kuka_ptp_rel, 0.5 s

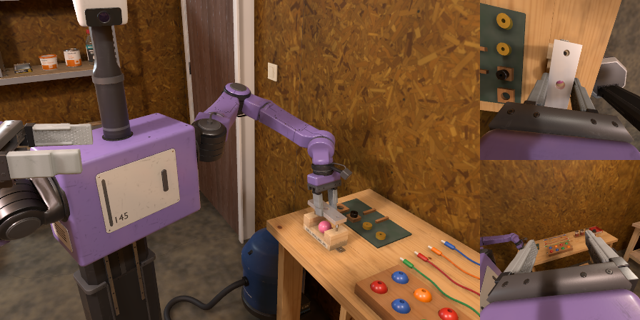R joints 150 97 79 130 126 54 -31, 368 -204 571, 52 85 -7, 86 -52 4, 94. L joints 75 127 87 122 75 72 -44, 283 540 103, 21 -6 -98, -30 -95 0, 44. Torso joints 812. Base. Camera 841 -365 757, -66 63 -42, 70 72 -2

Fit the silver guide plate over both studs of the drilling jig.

L: PTP_REL {A1 0.60, A2 -1.73, A3 -4.47, A4 -1.17, A5 -1.18, A6 -4.05, A7 1.82}
L: GRIP(33.4)
